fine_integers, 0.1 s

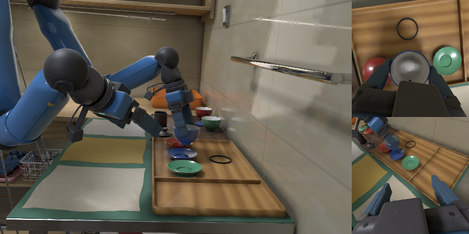R 454 -334 975, 54 61 -57, 75 -66 0, 94. L 595 -58 902, 32 -11 -94, -32 -95 0, 85. Base. Camera 484 -1059 1159, 7 97 -22, 100 -6 6
45392,-33360,97471,-22707,-10280,-11840,9400,59480,-5783,90198,30019,-4917,5289,8518,0,0,0

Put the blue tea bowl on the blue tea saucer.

45400,-33328,97480,-22707,-10280,-11839,9400,58916,-6675,89330,29917,-5019,5288,8196,-3,3,-1
